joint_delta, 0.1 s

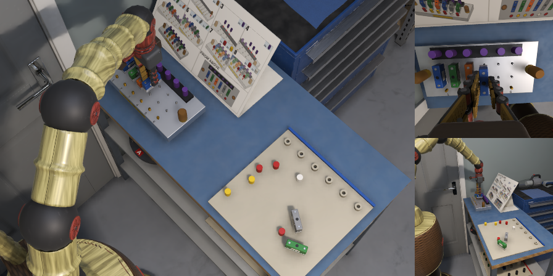R joints -39 25 25 77 0 53 33, 541 409 115, 0 -1 -100, 10 -100 1, 17. Torso joints 250. Camera 185 -399 1658, 22 33 -92, 80 -60 -3

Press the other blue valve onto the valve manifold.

R501504510505502475498483
